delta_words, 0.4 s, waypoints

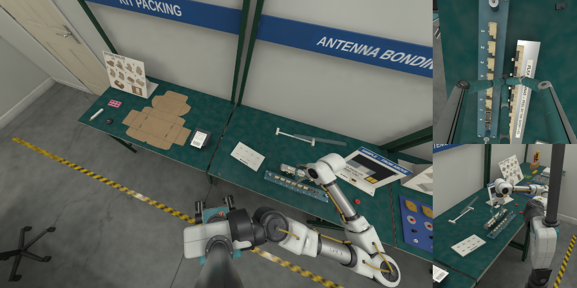R 495 902 185, -1 100 1, 72 0 69, 3, tips 0 -8 199, 8 5 199, -5 3 199. Base. Camera 966, -1 91 42, 100 1 0

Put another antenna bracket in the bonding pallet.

R right 62 down 7 near 63 cw 8 close 3t500502500i498498499m501500500 B500500500
